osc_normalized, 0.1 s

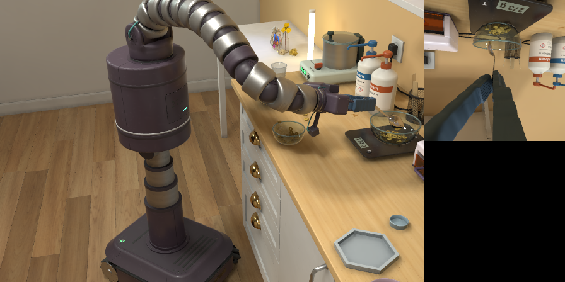R 837 34 166, 51 81 -28, -86 47 -21, 3. Camera 1256 -1299 831, -52 69 -50, 82 57 -5

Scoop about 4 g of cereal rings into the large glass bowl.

[0.003, 0.022, 0.038, -0.022, 0.008, 0.007, 1.00]
